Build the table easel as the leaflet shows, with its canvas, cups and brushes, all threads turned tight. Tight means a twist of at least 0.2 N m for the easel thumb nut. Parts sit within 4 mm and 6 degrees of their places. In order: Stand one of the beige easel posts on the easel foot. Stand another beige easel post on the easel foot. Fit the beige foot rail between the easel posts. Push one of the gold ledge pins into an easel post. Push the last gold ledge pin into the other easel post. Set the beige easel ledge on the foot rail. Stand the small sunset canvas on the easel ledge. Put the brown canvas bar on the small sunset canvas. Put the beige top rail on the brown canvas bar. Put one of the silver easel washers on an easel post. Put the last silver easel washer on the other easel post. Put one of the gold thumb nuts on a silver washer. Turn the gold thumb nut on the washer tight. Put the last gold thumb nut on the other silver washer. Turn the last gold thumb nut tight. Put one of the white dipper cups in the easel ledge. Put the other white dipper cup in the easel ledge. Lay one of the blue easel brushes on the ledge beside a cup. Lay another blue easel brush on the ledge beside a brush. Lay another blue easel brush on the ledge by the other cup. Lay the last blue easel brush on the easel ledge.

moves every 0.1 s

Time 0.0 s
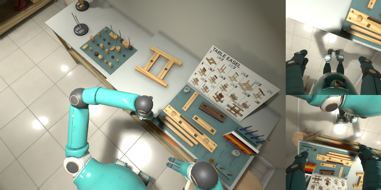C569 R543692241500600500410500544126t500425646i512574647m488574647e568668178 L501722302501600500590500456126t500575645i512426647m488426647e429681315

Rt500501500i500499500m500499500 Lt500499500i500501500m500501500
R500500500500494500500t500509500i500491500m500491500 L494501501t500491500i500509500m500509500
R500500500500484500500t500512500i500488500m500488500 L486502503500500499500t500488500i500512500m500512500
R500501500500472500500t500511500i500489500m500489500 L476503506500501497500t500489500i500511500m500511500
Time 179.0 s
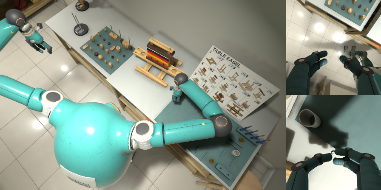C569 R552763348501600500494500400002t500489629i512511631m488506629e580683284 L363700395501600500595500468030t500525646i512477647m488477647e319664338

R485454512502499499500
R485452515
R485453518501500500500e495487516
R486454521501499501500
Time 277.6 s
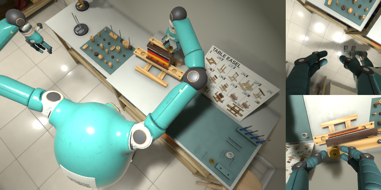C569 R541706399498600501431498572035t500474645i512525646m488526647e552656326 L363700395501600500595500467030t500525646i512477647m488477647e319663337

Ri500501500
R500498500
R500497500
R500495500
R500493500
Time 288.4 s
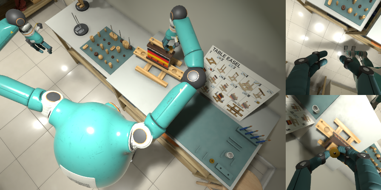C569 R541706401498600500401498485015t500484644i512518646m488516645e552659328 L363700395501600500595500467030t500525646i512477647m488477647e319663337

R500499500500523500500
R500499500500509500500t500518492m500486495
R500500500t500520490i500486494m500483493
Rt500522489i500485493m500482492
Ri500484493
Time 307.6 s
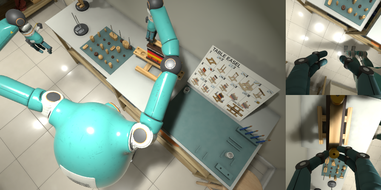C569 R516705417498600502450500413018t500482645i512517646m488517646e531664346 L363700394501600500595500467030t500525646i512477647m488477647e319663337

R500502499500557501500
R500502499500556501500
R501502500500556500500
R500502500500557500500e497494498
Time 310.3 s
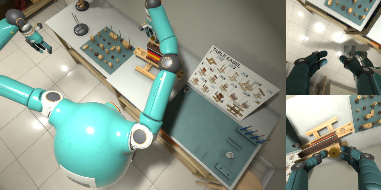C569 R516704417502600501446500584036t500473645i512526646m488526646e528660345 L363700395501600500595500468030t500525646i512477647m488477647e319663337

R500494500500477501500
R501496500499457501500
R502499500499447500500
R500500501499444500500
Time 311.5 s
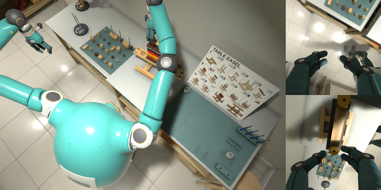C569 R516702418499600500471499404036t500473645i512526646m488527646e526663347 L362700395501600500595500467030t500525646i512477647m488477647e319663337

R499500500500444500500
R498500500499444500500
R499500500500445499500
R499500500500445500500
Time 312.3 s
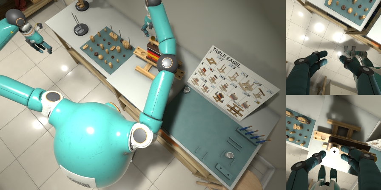C569 R515702417500600500598500479036t500473645i512526646m488527646e526665348 L363700395501600500595500467030t500525646i512477647m488477647e319663337

R500500499500444500500
R500500499500444500500
R500500499500445500500
R500501499500445499500
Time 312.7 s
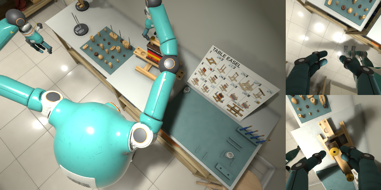C569 R515702417499600501582500557036t500473645i512526646m488527646e528666347 L363700395501600500595500467030t500525646i512477647m488477647e319663337

R501503499499444499500
R501504499499444500500
R501507500500445500500
R501508500500449500500
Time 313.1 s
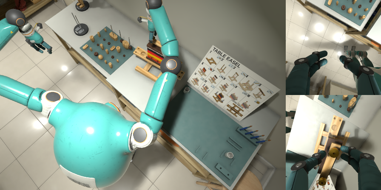C569 R515704417499600501514499599036t500473645i512526646m488527646e530667347 L363700395501600500595500467030t500525646i512477647m488477647e319663337

R501505500500467500500
hold
R500500500500498500500
hold
hold
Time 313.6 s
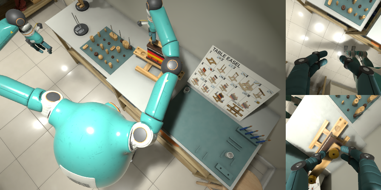C569 R516705417499600501494499600036t500473645i512526646m488527646e531668347 L363700395501600500595500468030t500525646i512477647m488477647e319663337

Rt500504500i500496500m500496500
Ri500495500
Rt500504500m500496500
Rt500504500i500495500m500496500
Rt500504500i500495500m500496500
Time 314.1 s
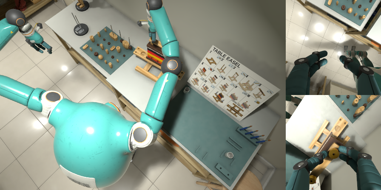C569 R516705417499600501494499600026t500478645i512520646m488522646e531668347 L363700395501600500595500467030t500525646i512477647m488477647e319663337

Rt500504500m500496500
Rt500502500i500499500m500499500
Rt500508497i500494498m500494498
Rt500513495i500490497m500489497
Rt500510496i500492497m500492497
R500500500500504500500i500494498m500492498
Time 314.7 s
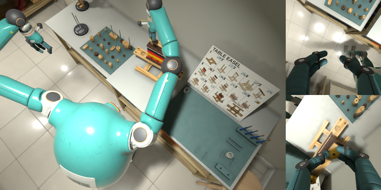C569 R516705417499600501494499600017t500483644i512515646m488518646e531668347 L363700395501600500595500467030t500525646i512477647m488477647e319663337

R499500500500525500500t500508497m500493498
R499500500500547500500t500507498i500496499m500494498
R499500501500557500500
R499500501500559500500t500505499i500498500m500496499e496494499
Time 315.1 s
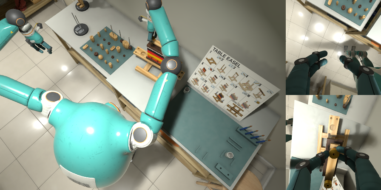C569 R515705417500600501539499592017t500482644i512515646m488518646e531668347 L363700395501600500595500467030t500525646i512477647m488477647e319663337

R499501501500560500500
R500501501501560500500t500504499
R500501501501560500500
R500501501500560501500m500496499
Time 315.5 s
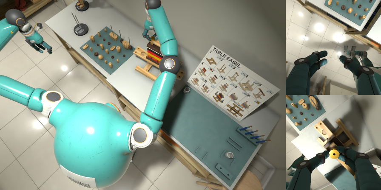C569 R515705417500600500599500517017t500482645i512516646m488518646e529666347 L363700394501600500595500467030t500525646i512477647m488477647e319663337

R500501501500560501500
R500501501500560500500
R501501501501559500500t500503499i500498499
R501501501501559500500
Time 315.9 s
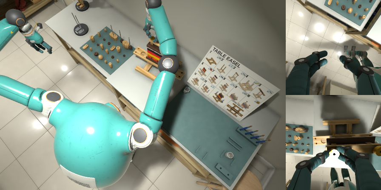C569 R515705417500600499582500443017t500482645i512516646m488518646e528666347 L363700394501600500595500468030t500525646i512477647m488477647e319663337

R501501501500560500500
R501501501500560500500
R501501500501560500500
R501501500501560500500t500504499
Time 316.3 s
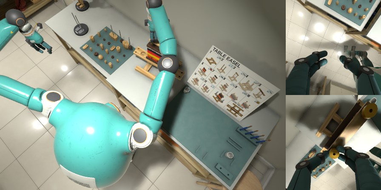C569 R516705418499600499497499400017t500482645i512516646m488518646e528665347 L363700395501600500595500467030t500525646i512477647m488477647e319663337

R501501500500560500500
R501501500500559500500
R501501499501559500500
R501501499501560500500
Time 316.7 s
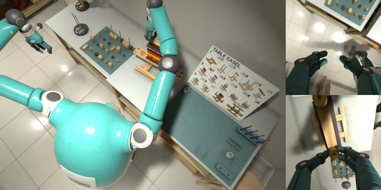C569 R516705417499600500421499439017t500482645i512516646m488518646e528664347 L363700395501600500595500467030t500525646i512477647m488477647e319663337

R501501499501560500500
R500501499500560500500e500494496
R500501499500560501500
R499501499501560500500
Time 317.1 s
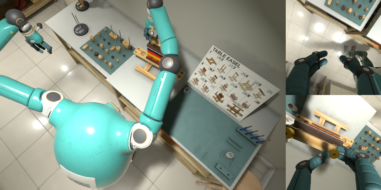C569 R516705417498600500403498523017t500482645i512516646m488518646e529662345 L363700394501600500595500468030t500525646i512477647m488477647e319663337

R499501499501560500500
R500501499500556500500
R500501500500535500500
R500501500500513500500
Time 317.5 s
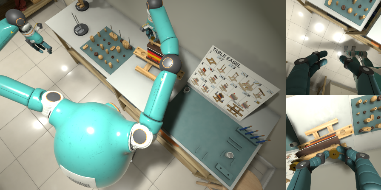C569 R516705417499600501444499583017t500482645i512516646m488518646e529660345 L363700394501600500595500468030t500525646i512477647m488477647e319663337

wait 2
Rt500502499m500497499
Rt500501500i500499500m500499500
R501500500t500499500i500501500m500501500
Rt500498500i500503500m500502500
Rt500497500i500504500m500504500
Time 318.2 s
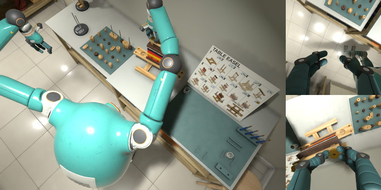C569 R516705417499600500446499584020t500481645i512517646m488520646e529660345 L363700395501600500595500467030t500525646i512477647m488477647e319663337

Rt500496500i500505500m500505500
Rt500493500i500508500m500507500
Rm500504500
Ri500505501
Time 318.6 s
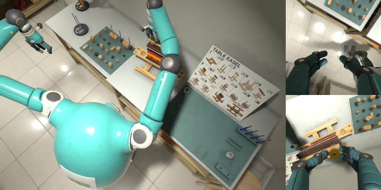C569 R516705417499600500445499584033t500475645i512524646m488526646e529660345 L363700395501600500595500467030t500525646i512477647m488477647e319663337

Rt500498500m500501500
hold
R500499500
R500497500
R499494500
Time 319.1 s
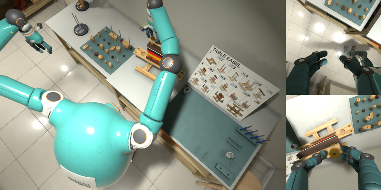C569 R516705417499600500445499584036t500473645i512526647m488526646e529660345 L363700395501600500595500467030t500525646i512477647m488477647e319663337

R499493500500496500500
R500494501500476500500
R501497501500453500500
R501499501500443500500
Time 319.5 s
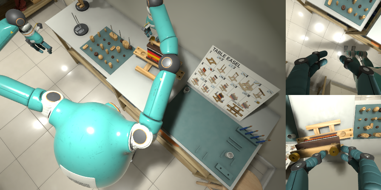C569 R516702417498600501420498560036t500473645i512526647m488526646e528660345 L363700395501600500595500468030t500525646i512477647m488477647e319663337

R501500501499441500500
R500500502500440499500
R499500502500440500500
R500500501499441500500
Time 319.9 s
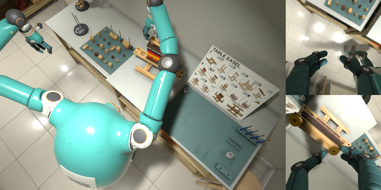C569 R516702417498600500403498476036t500473645i512526647m488526646e527662346 L363700395501600500595500467030t500525646i512477647m488477647e319663337

R500500501499441500500
R499500501500440499500
R499500501500440500500
R499500501500440500500
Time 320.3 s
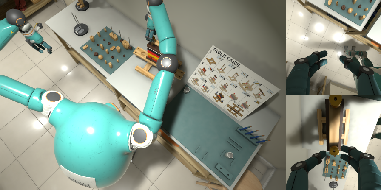C569 R516702418499600500457499410036t500473645i512526647m488526646e526663347 L363700395501600500595500467030t500525646i512477647m488477647e319663337

R499500501500441500500
R499500500500441499500
R498500500500440499500
R498500499499440500500
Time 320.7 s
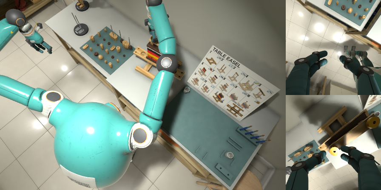C569 R515702418499600500543500410036t500473645i512526647m488526646e526664347 L363700395501600500595500467030t500525646i512477647m488477647e319663337

R499500499499441500500
R500500499500441500500
R500500499500441499500
R500500499500440499500
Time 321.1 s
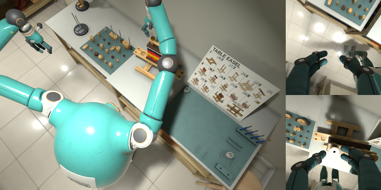C569 R515702417500600500597500475036t500473645i512526647m488526646e527665347 L363700395501600500595500467030t500525646i512477647m488477647e319663337

R499500499499440500500
R500500499499441500500
R500501499500441500500
R501502499500440500500
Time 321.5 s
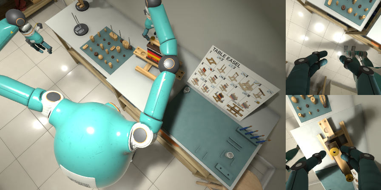C569 R515702417500600501586500550036t500473645i512526647m488526646e529666347 L363700395501600500595500467030t500525646i512477647m488477647e319663337

R501504499500440500500
R501507499499440499500
R501508500499445499500
R500506500500465500500
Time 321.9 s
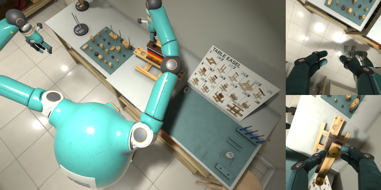C569 R516704417500600501516499599036t500473645i512526647m488526646e531668347 L363700395501600500595500467030t500525646i512477647m488477647e319663337

hold
R500500500500498500500
R500499500
hold
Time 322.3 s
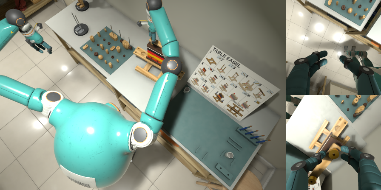C569 R515705417499600501495499600036t500473645i512526647m488526646e531668347 L363700395501600500595500468030t500525646i512477647m488477647e319663337

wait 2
Rt500504500i500495500m500496500
hold
Rt500504500i500495500m500496500
Rt500504500i500495500m500496500
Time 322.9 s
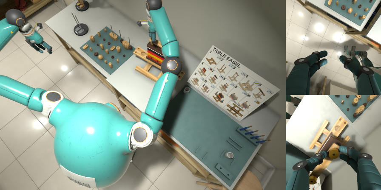C569 R515705417499600501495499600029t500477645i512522647m488523646e531668347 L363700395501600500595500467030t500525646i512477647m488477647e319663337

Rt500504500i500495500m500496500
Rt500504500m500496500
Rt500502500m500498500
Rt500508498i500493498m500494499
Rt500512496i500490497m500491497
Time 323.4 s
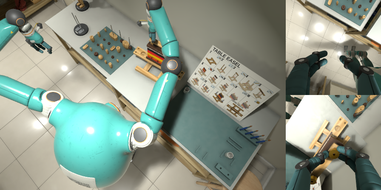C569 R515705417499600501495499600018t500482645i512516646m488518646e531668347 L363700395501600500595500467030t500525646i512477647m488477647e319663337

Rt500510496i500492497
Rt500509497i500493498m500492498
Rt500507498i500495499m500494499
R500500500500513500500t500505499i500496499m500495499e500497498
R500500500500537500500m500496499
R500501500500553500500t500503499i500498499m500496499
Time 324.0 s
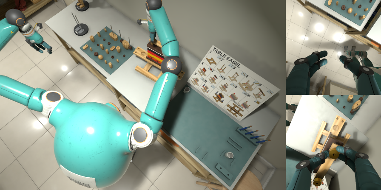C569 R515705417500600501520499598018t500482645i512515646m488518647e531667347 L363700394501600500595500468030t500525646i512477647m488477647e319663337

R499501501500559500500t500502499i500499499m500497499
R499501501500560500500m500498499
R499501501501559500500t500501499i500499500
R500501501501559500500t500502499
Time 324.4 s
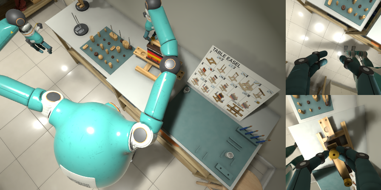C569 R515705417500600500582500557018t500482645i512515646m488519646e530667347 L363700395501600500595500467030t500525646i512477647m488477647e319663337

R500501501501560501500t500504499m500495499
R500501501501560501500i500498500
R501500501500559500500
R500500501500559500500t500503499m500496499
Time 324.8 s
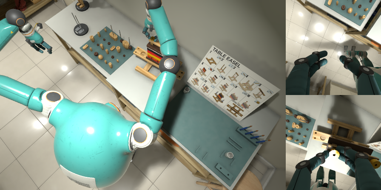C569 R515706417500600500593500462018t500482645i512515647m488519647e529666347 L363700394501600500595500467030t500525646i512477647m488477647e319663337

R500500501501560500500t500502499i500499499m500497499
R501500501501560500500e498495499 Le500500500
R501500501500560500500m500497499
R500500501500559500500t500502500i500499500m500496499
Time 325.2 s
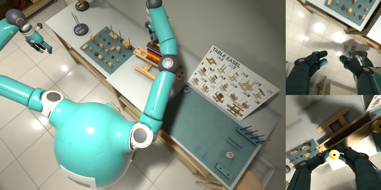C569 R516706418499600499529499404018t500482645i512516646m488519647e528665347 L363700394501600500595500467030t500525646i512477647m488477647e319663337

R500500500501559500500
R501500500501560500500t500503500i500498500m500495499
R501500500501560500500t500503499
R500500499500560500500t500502499m500497499
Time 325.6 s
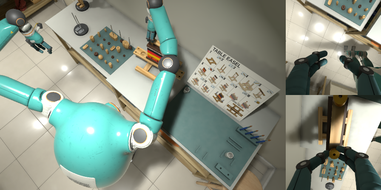C569 R516705418499600500444499417018t500482645i512516647m488519647e528664347 L363700394501600500595500467030t500525646i512477647m488477647e319663337

R500500499500559500500i500499499
R500500499501559500500t500501499m500498499
R500500499501560500500t500501500i500501500
R500500499501560500500
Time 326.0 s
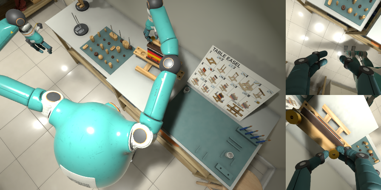C569 R516705417499600500402499479019t500481645i512515646m488518646e529663346 L363700395501600500595500467030t500525646i512477647m488477647e319663337

R499500499500560500500t500504499i500499500m500497499
R499500499500560501500
R500501499501560500500t500503499e501493496
R500500499501546500500
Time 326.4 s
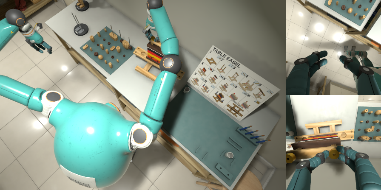C569 R516706417499600501430499571018t500481645i512516646m488518646e529661345 L363700395501600500595500468030t500525646i512477647m488477647e319663337

R500500499500523500500
hold
Rm500498500
Ri500499500
Rt500501500m500499500
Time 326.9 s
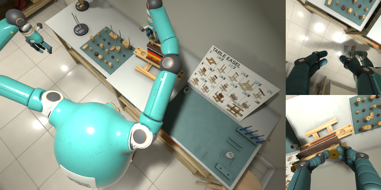C569 R516705417499600501445499584019t500481645i512516647m488519647e529660344 L363700395501600500595500467030t500525646i512477647m488477647e319663337

Rt500499500i500499500m500500499
Rt500498500i500501500m500501500
Rt500497500i500503500m500503500
Rt500496500i500505500m500504500
Rt500493500i500510500m500508500
R500499500i500508500m500505500
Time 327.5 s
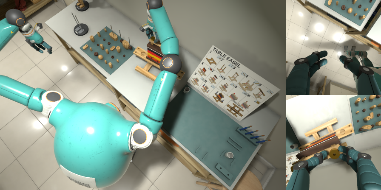C569 R516706417499600500445499584031t500475646i512523647m488524646e529660344 L363700395501600500595500467030t500525646i512477647m488477647e319663337

hold
Rm500501500
hold
hold
R500498500
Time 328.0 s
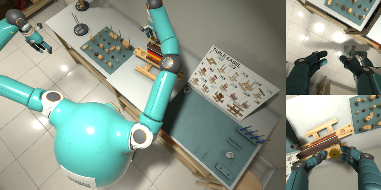C569 R516705417499600500445499584036t500473645i512526647m488526647e529660344 L363700395501600500595500467030t500525646i512477647m488477647e319663337

R500495500
R500493500
R500494500500487500500
R500496501500463500500
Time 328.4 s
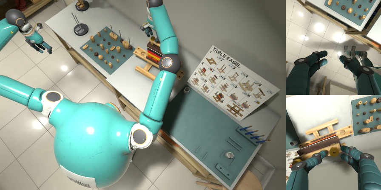C569 R516703417499600501439499579036t500473645i512526647m488526647e528660345 L363700395501600500595500467030t500525646i512477647m488477647e319663337

R501498501499447500500
R501500501499442500500
R500500501500440500500
R500499502500440500500
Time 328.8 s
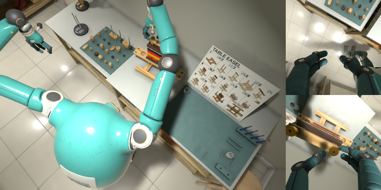C569 R516702417498600500400498497036t500473645i512526647m488526647e528661346 L363700395501600500595500467030t500525646i512477647m488477647e319663337

R500500502500441500500
R500500501500441500500
R500500501500440499500
R499500501500440499500
